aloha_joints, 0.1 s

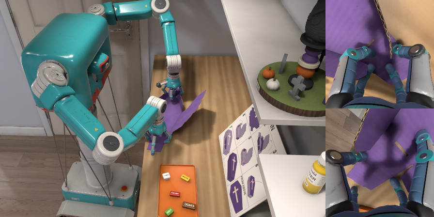R joints 51 39 -62 104 62 -90 75, 409 -159 7, 1 1 -100, 99 -11 1, 61, tips 0 -37 117, 78 0 121, 0 37 118, -79 0 120. L joints 93 39 -113 97 94 -51 67, 443 158 22, 2 1 -100, -99 10 -2, 41, tips 0 31 122, 18 0 121, 0 -23 121, -25 0 123. Torso joints 488. Base. Camera 558 -1050 998, -10 74 -66, 99 14 1
[1.623, 0.684, -1.972, 1.695, 1.636, -0.897, 1.168, 0.33, 0.000, 0.031, 0.122, 0.018, 0.000, 0.121, 0.000, -0.023, 0.121, -0.025, 0.000, 0.123, 0.895, 0.684, -1.077, 1.815, 1.087, -1.576, 1.305, 0.48, 0.000, -0.037, 0.117, 0.078, 0.000, 0.121, 0.000, 0.037, 0.118, -0.079, 0.000, 0.120, 0.488, 0.000, 0.000, 0.000]

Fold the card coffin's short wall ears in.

[1.602, 0.708, -1.949, 1.700, 1.649, -0.861, 1.139, 0.34, 0.000, 0.031, 0.122, 0.017, 0.000, 0.121, 0.000, -0.024, 0.121, -0.017, 0.000, 0.120, 0.891, 0.675, -1.091, 1.799, 1.075, -1.575, 1.305, 0.36, 0.000, -0.022, 0.112, 0.077, 0.000, 0.122, 0.000, 0.016, 0.110, -0.077, 0.000, 0.121, 0.488, 0.000, 0.000, 0.000]
